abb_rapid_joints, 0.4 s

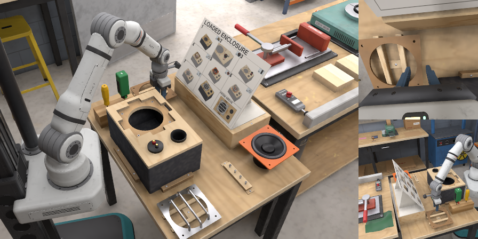R joints -44 40 98 0 42 24, 466 390 56, 0 0 -100, 35 -94 0, 40. Torso joints 478. Base. Camera 249 -859 1143, 17 69 -70, 98 -22 2
MoveAbsJ [-43.9,40.4,97.6,-0.3,42.2,23.8], vmax, fine, tool0;
g_MoveTo 40.0;
Set_torso [478.5];
Set_base [0.0,0.0,0.0];

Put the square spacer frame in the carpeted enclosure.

MoveAbsJ [-43.5,42.1,97.6,-0.3,40.5,23.4], vmax, fine, tool0;
